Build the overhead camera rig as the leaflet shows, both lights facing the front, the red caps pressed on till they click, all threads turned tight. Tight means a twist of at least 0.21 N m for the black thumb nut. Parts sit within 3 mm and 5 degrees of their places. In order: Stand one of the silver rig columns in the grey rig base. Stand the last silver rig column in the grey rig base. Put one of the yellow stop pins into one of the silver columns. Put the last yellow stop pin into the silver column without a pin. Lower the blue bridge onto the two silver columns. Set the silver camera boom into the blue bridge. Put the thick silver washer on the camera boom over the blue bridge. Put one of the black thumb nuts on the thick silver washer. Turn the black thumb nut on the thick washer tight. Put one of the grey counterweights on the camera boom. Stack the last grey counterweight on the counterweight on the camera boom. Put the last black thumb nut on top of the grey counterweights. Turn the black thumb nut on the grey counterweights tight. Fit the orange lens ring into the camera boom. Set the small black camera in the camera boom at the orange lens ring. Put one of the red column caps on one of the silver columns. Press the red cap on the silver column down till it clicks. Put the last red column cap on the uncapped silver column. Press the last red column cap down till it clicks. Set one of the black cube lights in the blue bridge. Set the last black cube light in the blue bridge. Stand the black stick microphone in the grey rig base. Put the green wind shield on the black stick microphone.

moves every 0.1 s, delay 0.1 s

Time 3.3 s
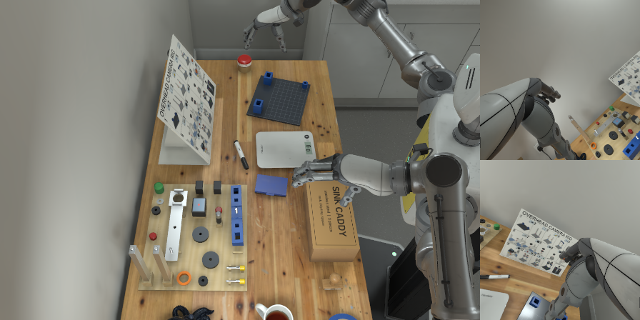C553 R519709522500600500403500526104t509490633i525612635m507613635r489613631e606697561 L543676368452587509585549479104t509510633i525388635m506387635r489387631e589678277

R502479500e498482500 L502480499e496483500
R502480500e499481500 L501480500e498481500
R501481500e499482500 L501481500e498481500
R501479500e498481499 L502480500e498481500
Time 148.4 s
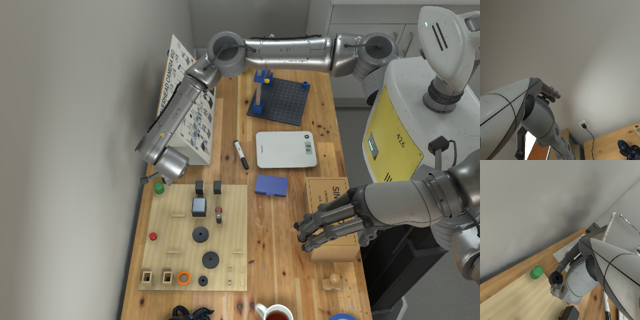C553 R441771440499600500465500594012t515530634i520567635m507548568r489547560e492677477 L537640323452587489586549516104t509510633i525388635m506387635r489387631e620639260

R525464537500505499500
R526466538500504499500
R526467539501504498500
R527468540501505498500
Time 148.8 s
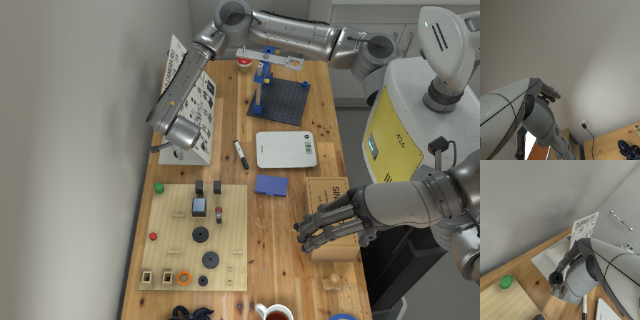C553 R451757455499600499471500596012t515530634i520567635m507548568r489547560e497664495 L537640323452587489586549516104t509510633i525388635m506387635r489387631e620639260

R527469540500505499500
R528470541500505499500
R528472541500505499500
R529474542500505499500
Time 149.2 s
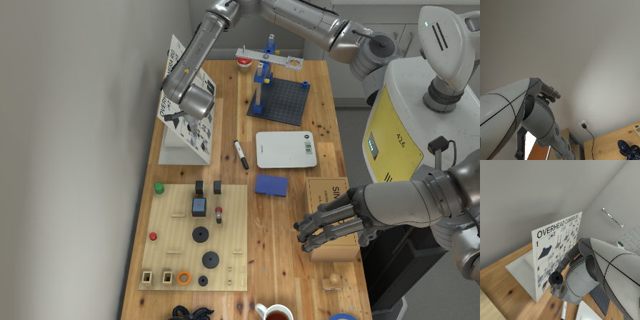C553 R462744471499600499477500597012t515530634i520567635m507548568r489547560e507654512 L537640323452587489586549516104t509510633i525388635m506387635r489387631e620639260

R529476542501504499500
R530477543501504498500
R530479544500505499500t507529490
R531482544500505499500t507529490
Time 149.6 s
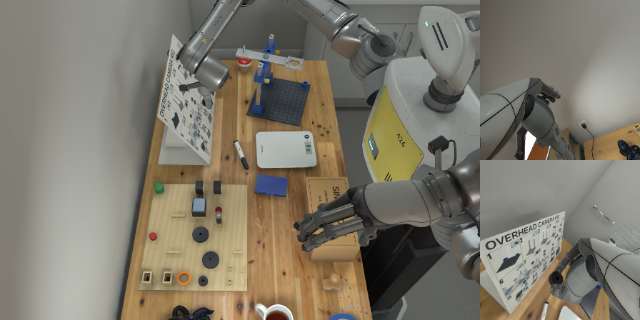C553 R474733489500600500483500599012t515530634i520567635m507548568r489547560e521647529 L537640324452587489586549516104t509510633i525388635m506387635r489387631e620639260

R532484545500505499500t507529490
R532486545500505499500t507529489
R532490546501504499500t508529489
R532493546501504499500t508529489
